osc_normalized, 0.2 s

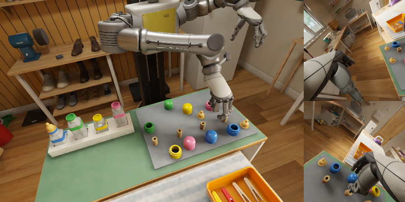R 730 -69 964, -1 -1 -100, 99 -17 -1, 40, tips 14 23 134, 26 79 135, 7 79 135, -11 43 71. L 530 243 1096, 0 0 -100, -96 -29 0, 104, tips 9 10 133, 25 -112 135, 7 -113 135, -11 -113 131. Base. Camera 1024 -445 1413, -70 26 -66, 42 90 -9

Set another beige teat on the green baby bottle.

[0.109, 0.268, -0.036, -0.005, -0.006, 0.095, 0.24, 0.000, 0.000, 0.000, 0.000, 0.000, 0.000, 0.000, 0.000, 0.000, 0.000, 0.000, 0.000, 0.000, 0.003, -0.001, 0.000, 0.000, 0.000, -1.00, 0.000, 0.000, 0.000, 0.000, 0.000, 0.000, 0.000, 0.000, 0.000, 0.000, 0.000, 0.000, 0.000, 0.000, 0.000]
